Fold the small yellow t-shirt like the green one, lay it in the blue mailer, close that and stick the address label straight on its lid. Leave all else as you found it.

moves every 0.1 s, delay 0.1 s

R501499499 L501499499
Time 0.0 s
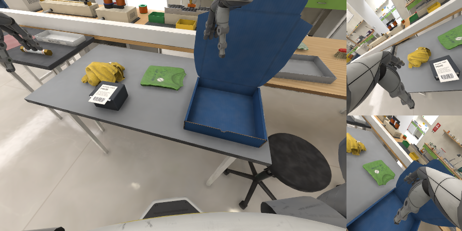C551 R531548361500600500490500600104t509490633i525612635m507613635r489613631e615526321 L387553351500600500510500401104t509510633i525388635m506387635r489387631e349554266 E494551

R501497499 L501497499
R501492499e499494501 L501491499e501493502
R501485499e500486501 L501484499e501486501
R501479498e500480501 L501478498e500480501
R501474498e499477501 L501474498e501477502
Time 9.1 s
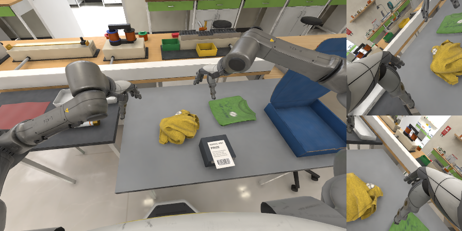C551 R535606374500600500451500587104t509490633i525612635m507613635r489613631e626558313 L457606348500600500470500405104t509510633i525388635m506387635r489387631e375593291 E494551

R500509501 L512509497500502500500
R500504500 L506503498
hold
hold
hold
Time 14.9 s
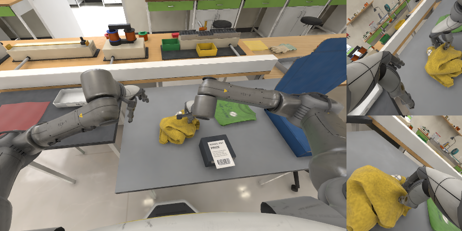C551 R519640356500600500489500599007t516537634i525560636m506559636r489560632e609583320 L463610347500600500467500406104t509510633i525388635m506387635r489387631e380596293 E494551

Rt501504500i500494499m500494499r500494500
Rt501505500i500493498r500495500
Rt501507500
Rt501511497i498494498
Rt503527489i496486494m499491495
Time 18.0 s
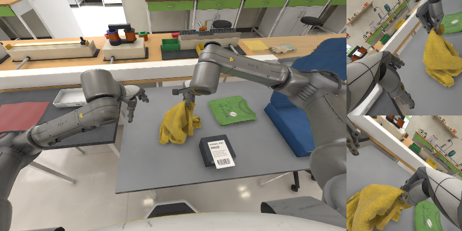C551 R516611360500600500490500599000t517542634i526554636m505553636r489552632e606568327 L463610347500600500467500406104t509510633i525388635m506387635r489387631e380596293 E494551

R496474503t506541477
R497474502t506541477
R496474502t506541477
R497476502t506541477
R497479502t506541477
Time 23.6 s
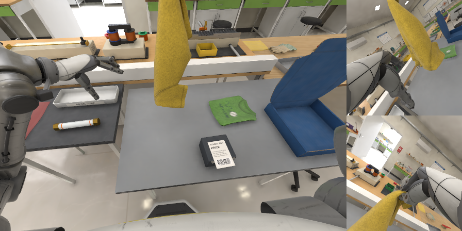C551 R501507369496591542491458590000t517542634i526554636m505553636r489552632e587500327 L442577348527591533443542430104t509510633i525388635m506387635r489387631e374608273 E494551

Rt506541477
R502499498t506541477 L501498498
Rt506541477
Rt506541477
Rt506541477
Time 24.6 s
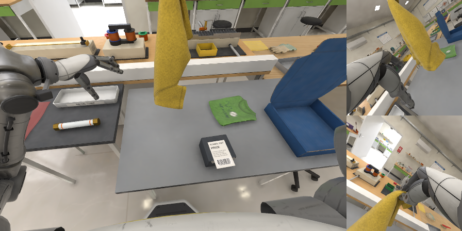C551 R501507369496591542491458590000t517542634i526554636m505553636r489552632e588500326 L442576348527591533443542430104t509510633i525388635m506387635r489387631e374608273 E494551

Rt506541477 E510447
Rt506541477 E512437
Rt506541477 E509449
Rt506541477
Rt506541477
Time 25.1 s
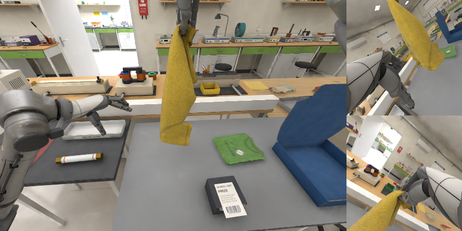C537 R507511366498591542495458591000t517542634i526554636m505553636r489552632e592505320 L447581347528591531440542432104t509510633i525388635m506387635r489387631e376613276 E497537

Rt506541477
Rt506541477
Rt506541477
Rt506541477
Rt506541477
Rt506541477
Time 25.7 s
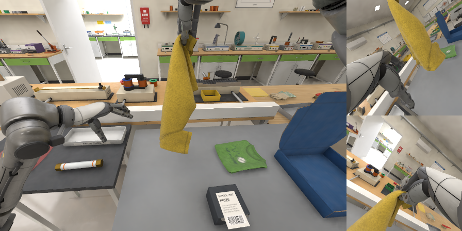C535 R508512365498591542496458591000t517542634i526554636m505553636r489552632e592506319 L448582347528591531440542432104t509510633i525388635m506387635r489387631e376613276 E497535

Rt506541477
Rt506541477
Rt506541477
Rt506541477 Lt500498500i500502500m500502500r500502500
Rt506541477 L502501499499500498500t500496501i500502501m500501500
Rt506541477 L503502499498499495500t500488503i500507502m500505501
Rt506541477 L504504500497497492500t500501500i500500501m500501500
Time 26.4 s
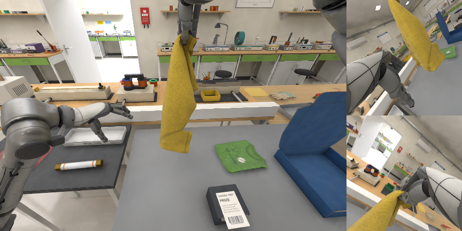C535 R508512365498591542496458591000t517542634i526554636m505553636r489552632e592506319 L448582347531590530441543432102t509507634i525389635m506389635r489389631e376614276 E497535

Rt506541477 L504505500496496491500
Rt506541477 L505507500495496489500i500497499
Rt506541477 L505508500495496487500
Rt506541477 L506508500494496487500
Rt506541477 L506508500494496487500
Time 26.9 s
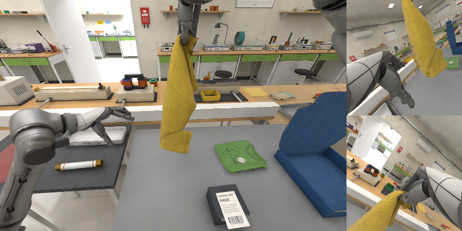C535 R508512365498591542496458591000t517542634i526554636m505553636r489552632e592506319 L451586348547585525455547424102t509509633i525392636m506390635r489389631e382622271 E497535

Rt506541477 L506508500494496487500
Rt506541477 L506508500494496487500e521520490
Rt506541477 L506509500494495487500
Rt506541477 L506509500495495487500
Rt506541477 L506508500495496488500
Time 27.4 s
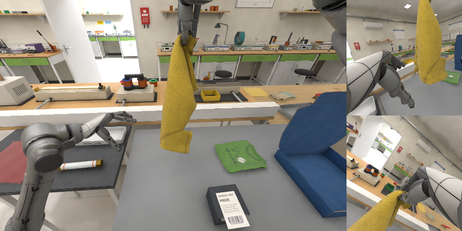C535 R508512365498591542496458591000t517542634i526554636m505553636r489552632e592506319 L455591348565573520474547415102t509509633i525392636m506390635r489389631e392632265 E497535

Rt506541477 L506508500494496488500
Rt506541477 L506508500494495487500
Rt506541477 L506509500494495487500
Rt506541477 L506509500494496487500
Rt506541477 L506510499494496487500
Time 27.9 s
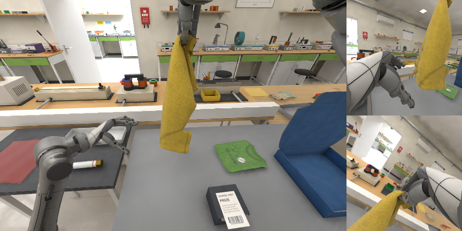C535 R508512366498591542496458591000t517542634i526554636m505553636r489552632e592506319 L458595349580558519492541409102t509509633i525392636m506390635r489389631e403641258 E497535

Rt506541477 L506509499495495487500
Rt506541477 L506509500495495487500
Rt506541477 L506509500494496487500
Rt506541477 L507509499494496487500e519508486
Rt506541477 L507509499494496487500e511505484
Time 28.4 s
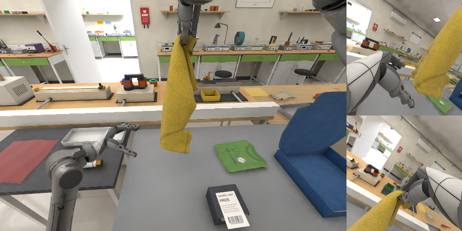C535 R508512366498591542496458591000t517542634i526554636m505553636r489552632e592506319 L462600349590538521509530405102t509509633i525392636m506390635r489389631e416648249 E497535

Rt506541477 L506509499494496487500e507504483
Rt506541477 L506509500494495487500e506503483
Rt506541477 L507510499494495487500e506503484
Rt506541477 L507510499495496487500e508503485
Rt506541477 L506509499495496487500e509503486
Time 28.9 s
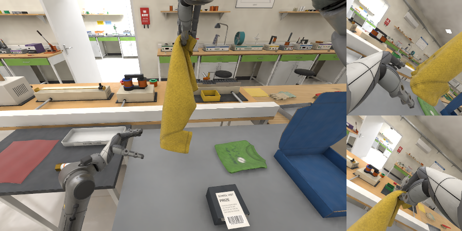C535 R508512366498591542496458591000t517542634i526554636m505553636r489552632e592506319 L466604350595517525523515404102t509509633i525392636m506390635r489389631e420650240 E497535

Rt506541477 L506508499494496489500e507502487
Rt506541477 L506507499495496490500e506501489
Rt506541477 L505506499496497492500e505501492
Rt506541477 L503504499498498494500e503501495
Rt506541477 L501502499499499497500e501501498
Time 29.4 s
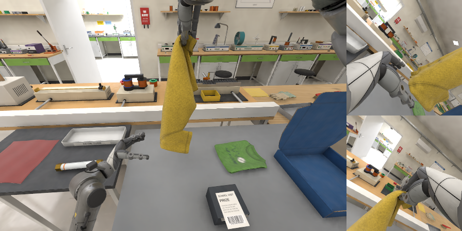C535 R508512366498591542496458591000t517542634i526554636m505553636r489552632e592506319 L468608350595502530530501405102t509509633i525392636m506390635r489389631e424651233 E497535

Rt506541477 Le500500501
Rt506541477
Rt506541477
Rt506541477 L501499499t500498500m500502500r500502500
Rt506541477 L505499501t501497500i500500499m500503500r500503500e501500504
Rt506541477 L509498502t500489502i500501500e500500506
Rt506541477 L514498504t500499500i500496499m500501500e501500508
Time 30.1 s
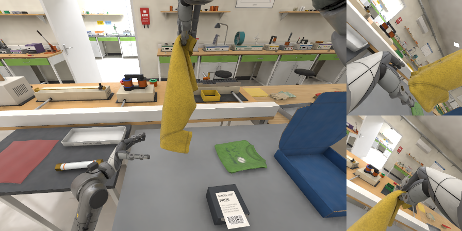C535 R507512366498591542496458591000t517542634i526554636m505553636r489552632e592506319 L469608350595500531531500405099t509507634i525393636m506391635r489390631e425651232 E497535

Rt506541477 L518498506i500497498e502500510
Rt506541477 L522498507500500499500t500492501i500498500m500503501e505500512
Rt506541477 L525498507t500502500i500497499m500501500e507501513
Rt506541477 L525497507i500499500m500499500e509500514
Rt506541477 L524498507i500500499m500498499e509500514
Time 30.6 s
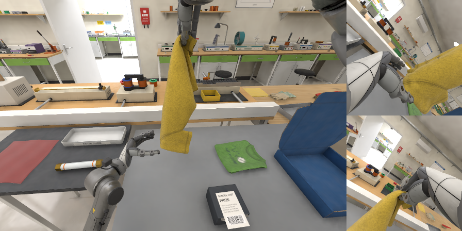C535 R508512366498591542496458591000t517542634i526554636m505553636r489552632e592506319 L480608354595500531531500405090t510500635i525392636m506394636r489391631e427651237 E497535

Rt506541477 L523498506t500502499m500499500e507500514
Rt506541477 L520498506e505499513
Rt506541477 L515498504e504499511
Rt506541477 L511498503e503499508
Rt506541477 Le501499505
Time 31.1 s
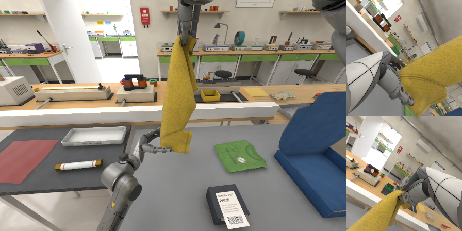C535 R507512366498591542496458591000t517542634i526554636m505553636r489552632e592506319 L491607358595500531531500405097t509505634i525392635m506392635r489391631e430651244 E497535

Rt506541477 L501499499
Rt506541477
Rt506541477 L500499499
Rt506541477
Rt506541477
Rt506541477 L499500499
Rt506541477
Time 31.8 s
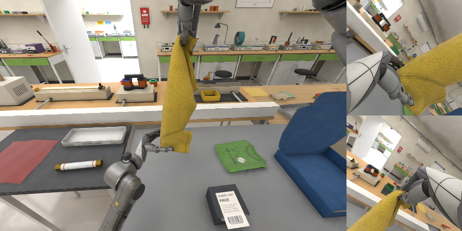C535 R508512366498591542496458591000t517542634i526554636m505553636r489552632e592506319 L493607358595500531531500405097t509506634i525392635m506392635r489391631e431651244 E497535

Rt506541477 L499499499
Rt506541477
Rt506541477
Rt506541477
Rt506541477 Lt501496500i500504500m500503500r500504500
Rt506541477 Lt501495500i500506500m500505500r500505500
Rt506541477 Lt501495500i500506500r500505500
Rt506541477 Lt501495500i500506500m500505500r500505500
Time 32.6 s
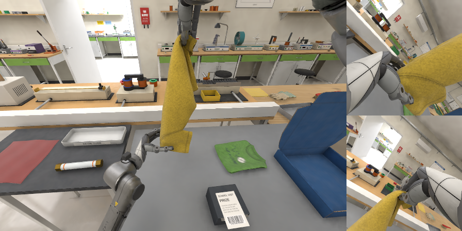C535 R508512366498591542496458591000t517542634i526554636m505553636r489552632e592506319 L492607358595500531531500405089t510501634i524397635m506396635r489396631e430651244 E497535

Rt506541477 Lt501495500i500506500m500505500r500505500
Rt506541477 Lt501495500i500506500m500505500r500505500
Rt506541477 Lt501495500i500506500m500505500r500505500
Rt506541477 Lt501495500i500506500m500505500r500505500
Rt506541477 Lt501495500i500506500m500505500r500505500
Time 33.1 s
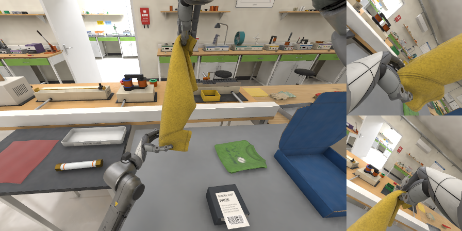C535 R508512366498591542496458591000t517542634i526554636m505553636r489552632e592506319 L492607358595500531531500405073t511494634i524406635m506403635r489403631e430651244 E497535

Rt506541477 Lt501495500i500505500m500505500r500505500
Rt506541477 Lt501495500i500505500m500505500r500505500
Rt506541477 Lt501495500i500505500m500505500r500505500
Rt506541477 Lt501495500i500505500m500505500r500505500
Rt506541477 Lt501496500i501505500m500505500r500505500
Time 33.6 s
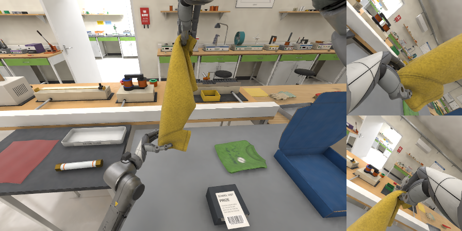C535 R508512366498591542496458591000t517542634i526554636m505553636r489552632e592506319 L492607358595500531531500405058t512487634i524415635m506411636r489411631e430651244 E497535

Rt506541477 Lt501496500i501505500m500505499r500505500
Rt506541477 Lt501496500i500504500m500505499r500505500
Rt506541477 Li500505500m500505500r500505500
Rt506541477 Lt501496500i500505500r500505500
Rt506541477 Lm500504500r500505500
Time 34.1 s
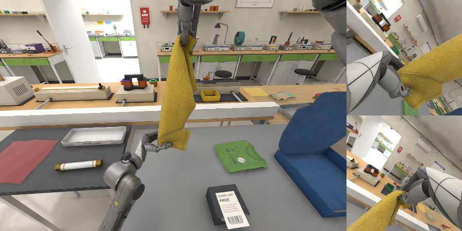C535 R508512366498591542496458591000t517542634i526554636m505553636r489552632e592506319 L492607358595500531531500405045t513481634i525422635m506418635r489418631e430651244 E497535

Rt506541477 Lt501497500i500504500m500505500r500505500
Rt506541477 Lt500497500i500504500m500505500r500505500
Rt506541477 Lt500497500i500504500m500504500r500505500
Rt506541477 Lt501497500i500504500m500505500r500505500
Rt506541477 Lt500497500i500504500m500505500r500505500
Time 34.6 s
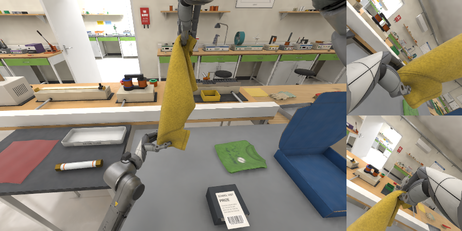C535 R508512366498591542496458591000t517542634i526554636m505553636r489552632e592506319 L492607358595500531531500405034t514477634i525428635m506425635r489426631e430651244 E497535

Rt506541477 Lt501497500i500504500m500505500r500505500
Rt506541477 Lt500497500i500505500m500505500r500505500
Rt506541477 Lt501496500i500505500m500505500r500505500
Rt506541477 Li500505500m500505500r500505500
Rt506541477 Lt501496501i500505500m500505500r500505500
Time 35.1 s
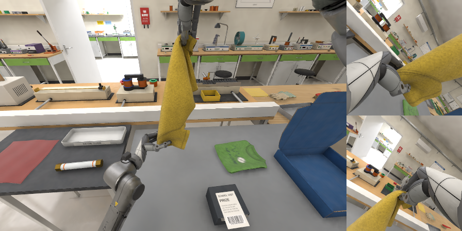C535 R508512366498591542496458591000t517542634i526554636m505553636r489552632e592506319 L492607358595500531531500405022t515472634i525435635m506433635r489434631e430651244 E497535

Rt506541477 Li500505500m500505500r500505500
Rt506541477 Lt501496500i500505500m500505500r500505500
Rt506541477 Lt501494500i500505500m500505500r500505500
Rt506541477 Lt501494500i500506500m500505500r500505500
Rt506541477 Lt501495500i500506500m500505500r500505500
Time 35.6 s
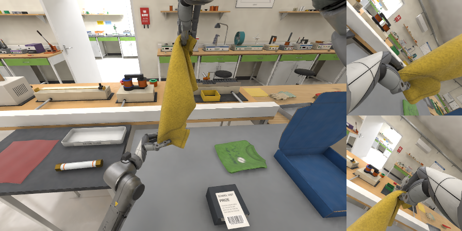C535 R508512366498591542496458591000t517542634i526554636m505553636r489552632e592506319 L492607358595500531531500405009t516466634i525442636m506441635r489442631e430651244 E497535

Rt506541477 Lt501494500i499506499m500505500r500505500
Rt506541477 Lt501494500m500505500r500505500
Rt506541477 Lt501492500m500506500
Rt506541477 Lt501488497i498507498m500504498
Rt506541477 Lt504471489i496516493m500509495
